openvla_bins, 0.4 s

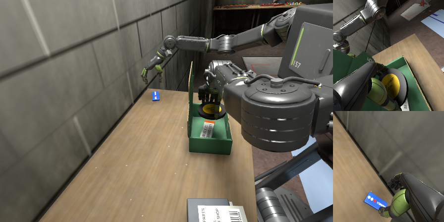R -74 -169 1047, 6 84 55, -99 11 -5, 64, tips 15 8 125, 21 86 125, 4 87 125, -12 87 122, -28 89 109. L 185 -12 744, 6 83 56, 1 56 -83, 96, tips 15 15 122, 21 -104 125, 4 -104 126, -13 -100 122, -28 -99 105. Base. Camera 1356, -6 -82 -56

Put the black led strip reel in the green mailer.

125 128 129 128 129 129 171 128 128 128 128 128 128 128 128 128 128 128 128 128 128 128 129 126 131 128 128 128 237 128 128 128 128 128 128 128 128 128 128 128 128 128 128 128 128 128 128
